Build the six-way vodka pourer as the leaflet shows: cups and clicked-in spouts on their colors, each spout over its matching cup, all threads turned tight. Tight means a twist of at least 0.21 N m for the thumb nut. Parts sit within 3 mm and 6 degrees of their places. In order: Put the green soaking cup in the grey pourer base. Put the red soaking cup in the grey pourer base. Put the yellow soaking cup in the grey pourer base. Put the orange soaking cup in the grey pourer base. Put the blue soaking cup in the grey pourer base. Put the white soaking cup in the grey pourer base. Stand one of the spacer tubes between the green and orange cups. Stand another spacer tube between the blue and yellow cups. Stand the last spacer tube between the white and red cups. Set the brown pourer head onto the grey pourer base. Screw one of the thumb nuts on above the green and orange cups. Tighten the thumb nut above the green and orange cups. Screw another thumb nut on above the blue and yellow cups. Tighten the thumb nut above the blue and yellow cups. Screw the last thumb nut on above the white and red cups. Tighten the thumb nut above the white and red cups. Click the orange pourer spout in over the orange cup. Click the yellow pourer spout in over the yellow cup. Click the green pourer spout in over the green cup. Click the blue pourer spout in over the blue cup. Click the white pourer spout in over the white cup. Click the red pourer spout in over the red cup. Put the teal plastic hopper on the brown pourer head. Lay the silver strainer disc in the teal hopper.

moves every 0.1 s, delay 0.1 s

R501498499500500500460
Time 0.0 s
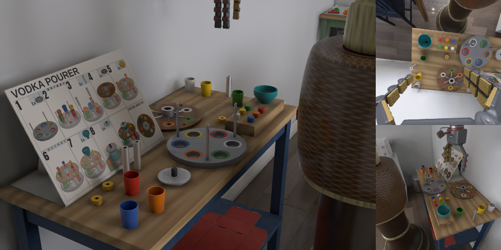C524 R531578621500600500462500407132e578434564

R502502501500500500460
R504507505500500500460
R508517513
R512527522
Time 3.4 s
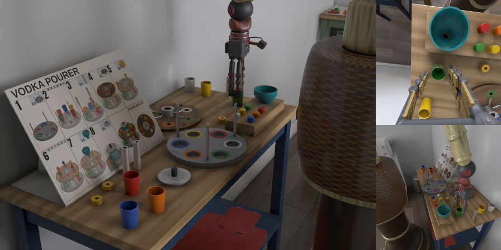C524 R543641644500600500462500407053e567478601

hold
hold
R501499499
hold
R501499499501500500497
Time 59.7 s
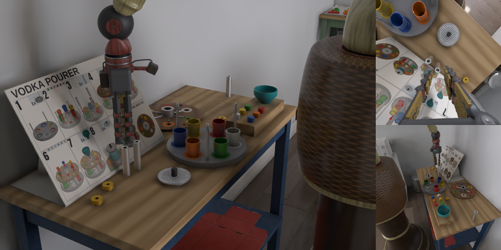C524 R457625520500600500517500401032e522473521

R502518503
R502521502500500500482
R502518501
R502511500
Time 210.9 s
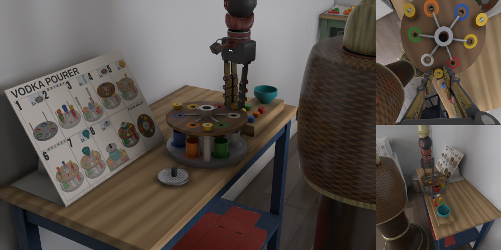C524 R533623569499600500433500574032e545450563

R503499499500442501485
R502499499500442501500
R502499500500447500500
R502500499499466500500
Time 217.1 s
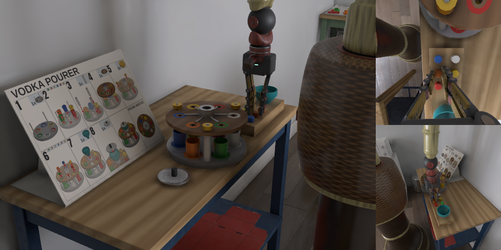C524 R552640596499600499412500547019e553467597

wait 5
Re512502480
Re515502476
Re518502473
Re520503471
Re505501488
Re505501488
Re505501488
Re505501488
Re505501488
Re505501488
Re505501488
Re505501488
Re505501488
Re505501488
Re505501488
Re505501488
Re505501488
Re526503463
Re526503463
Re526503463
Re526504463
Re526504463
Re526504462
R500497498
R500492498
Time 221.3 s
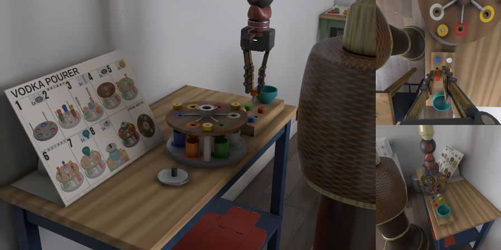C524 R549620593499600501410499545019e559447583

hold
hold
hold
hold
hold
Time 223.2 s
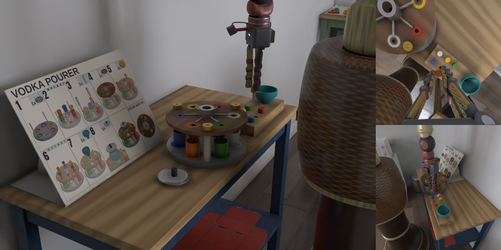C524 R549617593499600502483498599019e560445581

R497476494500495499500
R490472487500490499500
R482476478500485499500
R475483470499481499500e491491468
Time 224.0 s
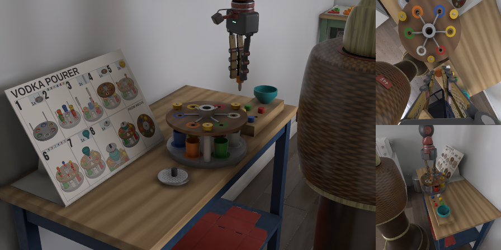C524 R535604577500600501448499585019e559435561

R471496467499479501500
R471497468499480500500
R471498468499480500500
R471500468499480501500
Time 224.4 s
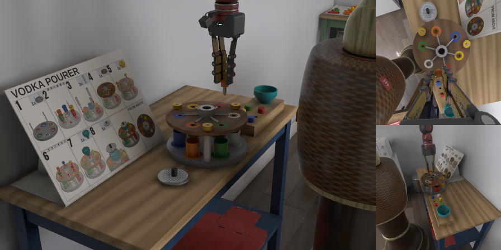C524 R521603562500600501423500564019e552435548

R470501468499479501500
R471503468498479500500
R471505468498480500500
R474510471499481501500
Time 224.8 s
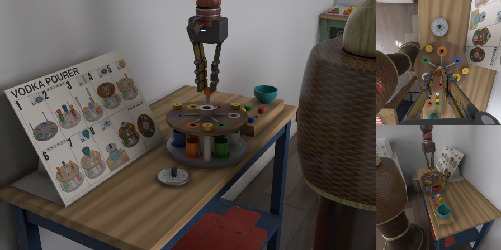C524 R509605548501600500408500539019e545438539

R478515476499482501500
R485519484499486501500
R493519493499493501500
R500514499
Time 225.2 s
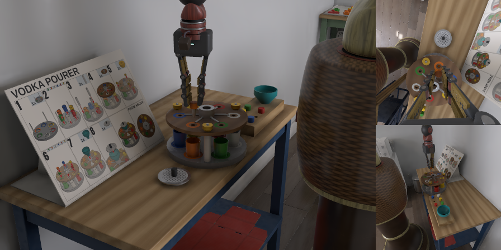C524 R502611541500600500402500521019e538442535

hold
hold
hold
R501499500
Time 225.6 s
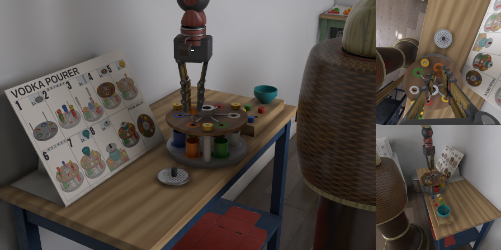C524 R502614541500600500402500521019e535445535

hold
hold
R501499502
hold
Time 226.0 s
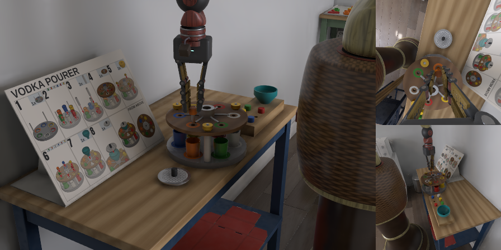C524 R501614541500600500402500521019e535445535

R501499501
hold
hold
R502503499
R502509499
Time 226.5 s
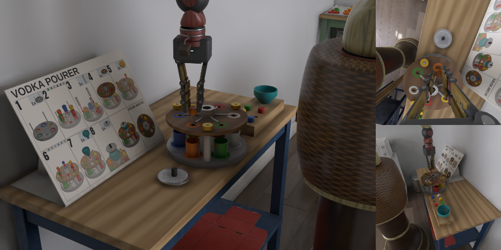C524 R501615541500600500402500521019e535446535

R502514499
R501515500
R501513501
R501510501
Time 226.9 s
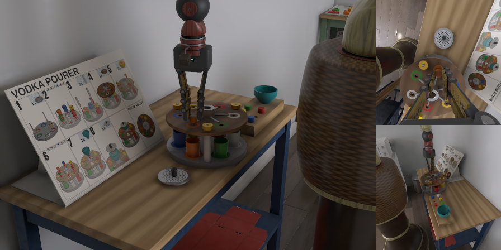C524 R501621540500600500402500521019e530451536

R502512500
R503514500
R502515501
hold
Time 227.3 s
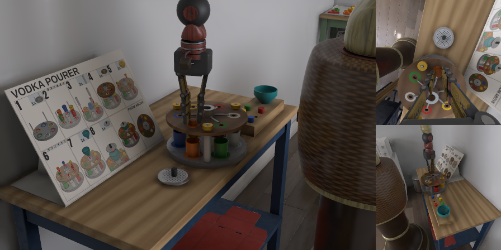C524 R502622540499600500402499521019e528453536

hold
hold
R502505500
R501499500
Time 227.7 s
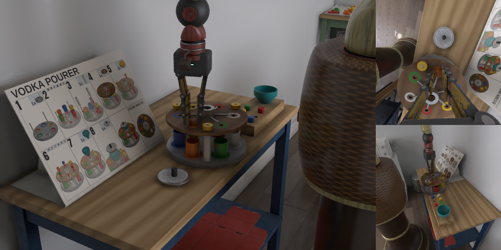C524 R501623540500600500402500521019e528453536

R501497500
hold
hold
hold
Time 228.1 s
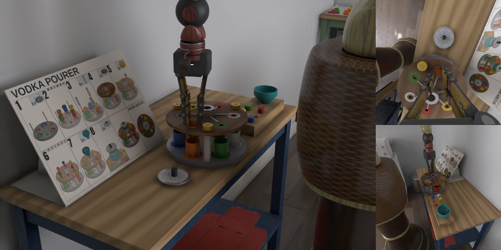C524 R501623540500600500402500521019e529452536

hold
R501498500500500500511
hold
hold
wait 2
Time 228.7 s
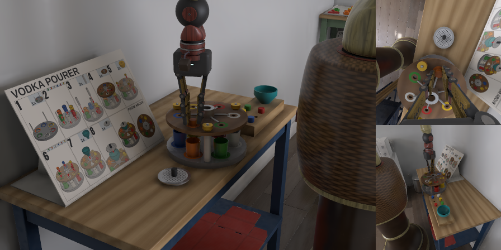C524 R501623540500600500402500521023e529452536

R502498501
R502491501
R502484502
R504477505
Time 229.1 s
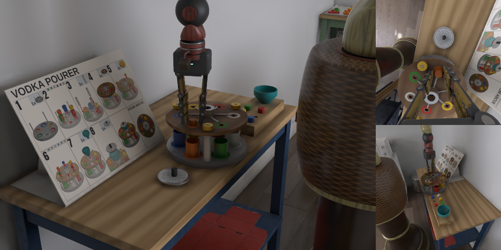C524 R501622540500600500402500521030e529451536

R508475510500502500500
R516478522500503500500
R523485534500504500500
R529493543499505500500
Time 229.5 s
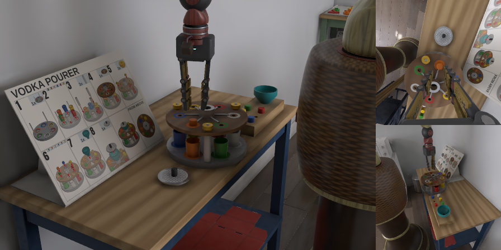C524 R504613545500600500403500523030e537444538

R530498546500505500500
R531501546500505500500
R531503544501505500500
R531506544501506500500
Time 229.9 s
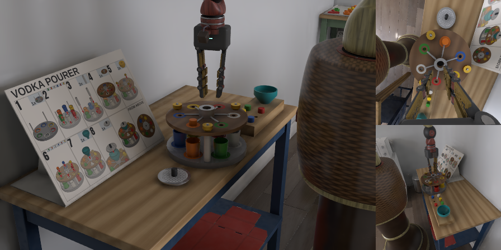C524 R517612565499600499405500531030e546442555

R531508544501505500500
R530511544500505499500
R530514544500505499500
R529518543501506500500
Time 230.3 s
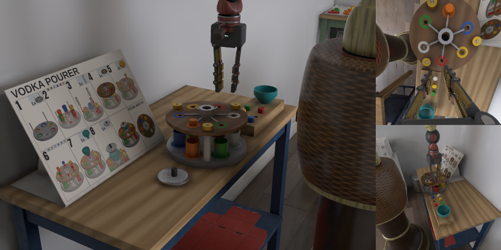C524 R530616584499600498407500538030e551446571

R528522541501505500500
R524527534501505500500
R519530526501504500500
R511526515501503500500
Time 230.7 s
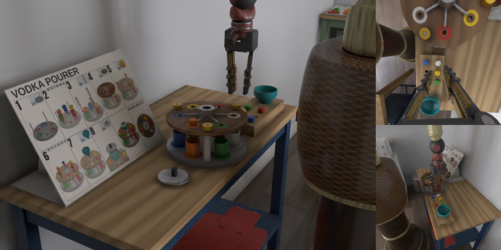C524 R539624598499600498410500544030e555452584

R505519506501502500500
R502510500
hold
hold
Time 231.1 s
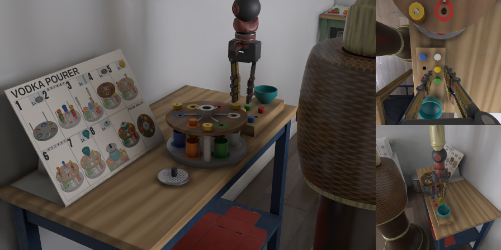C524 R542633603499600499412500547030e554460591

hold
hold
hold
R501499497
R501499496
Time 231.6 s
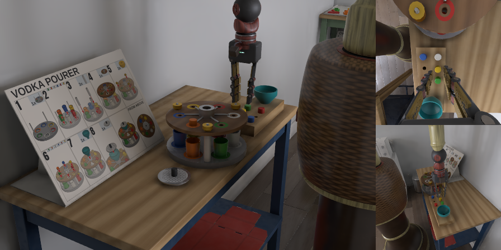C524 R542633603499600499412500547030e554460591

hold
hold
hold
R501507498
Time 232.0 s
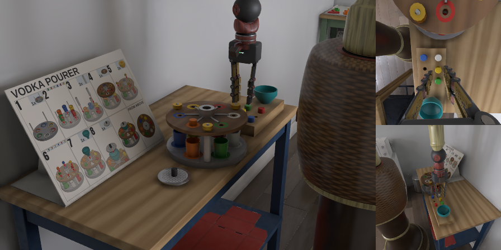C524 R542633602499600499412500547030e553460590

R501515498500500500483
R501518498
R500515499
R501508498
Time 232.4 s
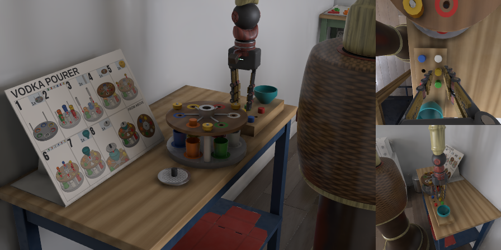C524 R542639602500600499412500547029e551465593

hold
hold
hold
hold
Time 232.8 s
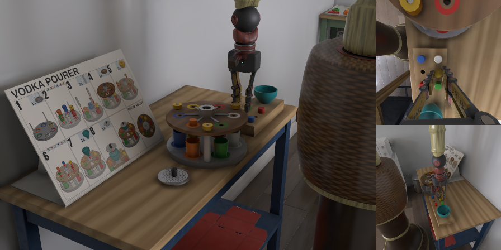C524 R542640602500600499412500547019e551467593

R501493498500500501490
R501484498
R500469498500498501500
R498460496500495500500
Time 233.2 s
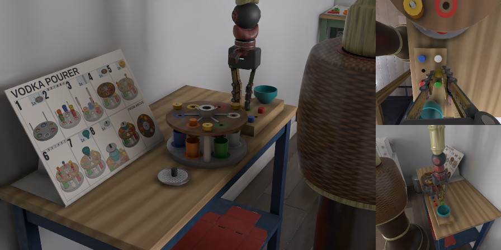C524 R542634602499600499411500546019e554461590

R490458490500490500500
R482463483500484499500
R473468479500481499500
R468472477500480500500
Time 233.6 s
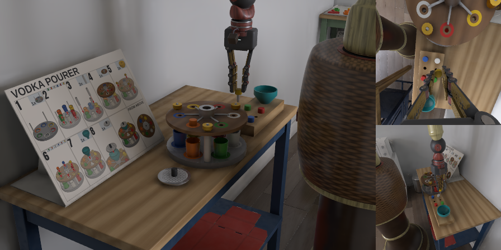C524 R535619597500600500404500527019e555448578

R466477475499481500500
R465480474499481501500
R464483474499481501500
R464485473499481501500
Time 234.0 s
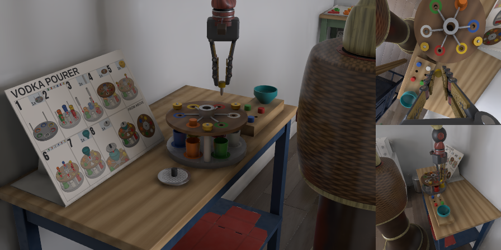C524 R522611588500600500400500503019e552444568

R463489472499480500500
R463494473499481500500
R468502477499483501500
R476509483500486501500
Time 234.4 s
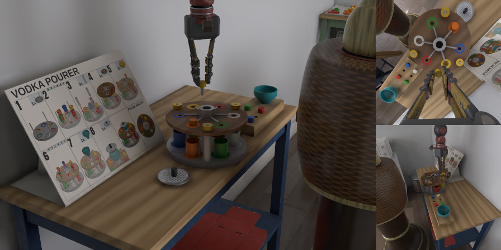C524 R507608576501600500403501476019e546443558

R488513490500491501500
R496513497
R501508501
hold
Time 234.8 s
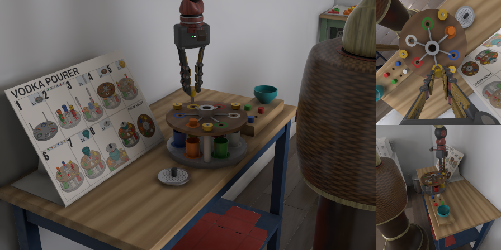C524 R501614573500600500406500466019e540448556

hold
hold
hold
R501499500
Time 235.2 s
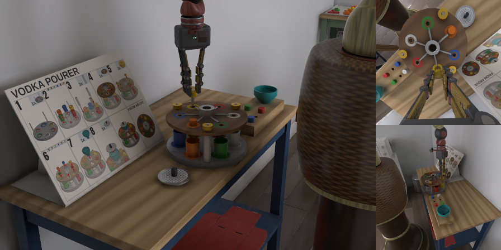C524 R502614573500600500406500466019e540448556

R502499501
hold
R502498502
R501498501
hold
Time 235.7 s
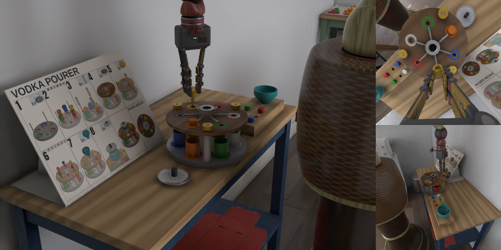C524 R502614573500600500406500466019e540448556

hold
R502503501
R503509501
R502514501
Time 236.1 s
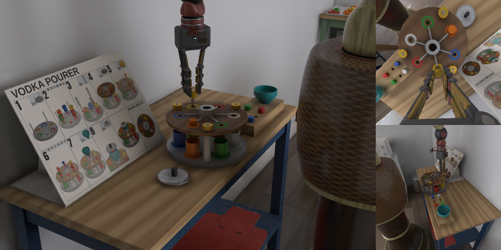C524 R502616573500600500406500466019e539449557

R501515500
R502513500
R502510500
R502511500
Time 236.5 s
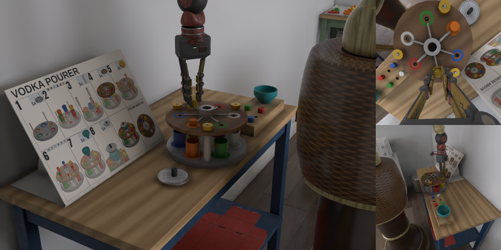C524 R502621574500600500406500466019e536453558

R502513500
R502513500
hold
hold
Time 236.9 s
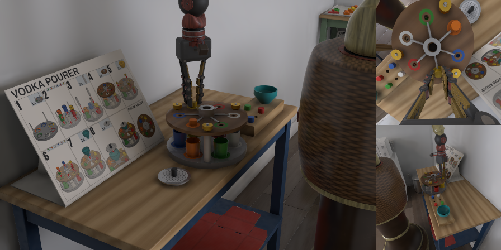C524 R502622573499600500406500466019e534455559

R501505500
R501498500
R501497500
hold
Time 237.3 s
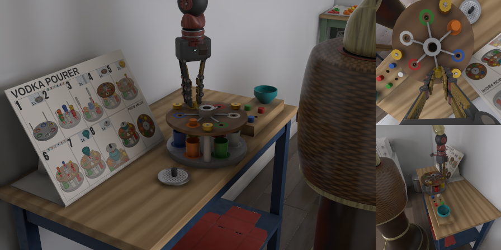C524 R502622573500600500406500466019e535455559

hold
hold
hold
R501497501500500500511
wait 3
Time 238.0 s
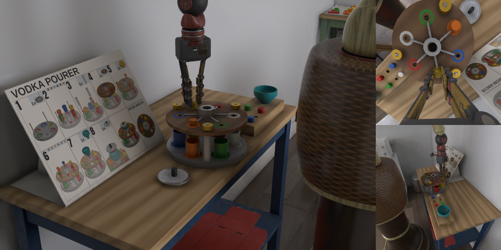C524 R502622573500600499406500466019e535454559

R501498500
R502498499
R502492500
R502483501
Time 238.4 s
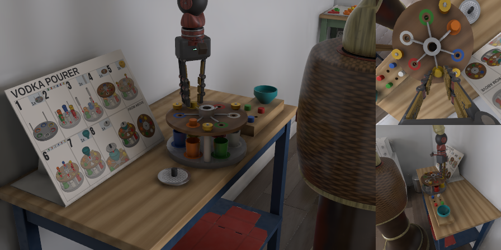C524 R502622574500600500406500466030e535454558

R506478505500499500500
R514478510500497500500
R527486520499495500500
R536495529499494500500
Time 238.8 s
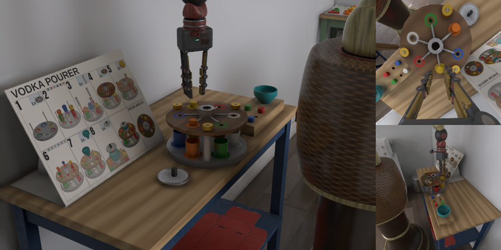C524 R504615575500600500407500464030e541448558

R543504535500494500500
R544509536500493500500
R543513535500493500500
R543515534501493500500
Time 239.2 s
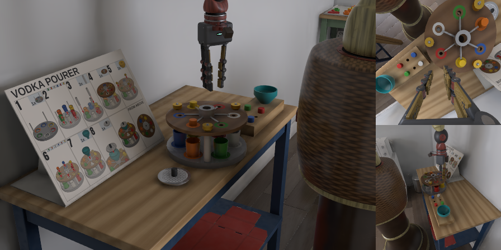C524 R522616591500600498411499455030e551448572

R543517533501493499500
R542519533501493499500
R538523530501493500500
R533525526501494500500
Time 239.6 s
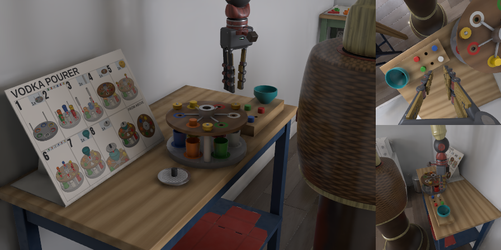C524 R539624605500600499416499446030e558455587

R522521517501496500500
R512516508501497499500
R504508502
hold
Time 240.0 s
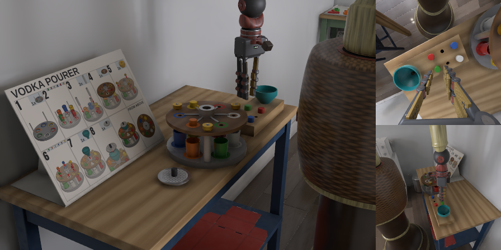C524 R547632611500600499419499442030e560460594

hold
hold
hold
hold
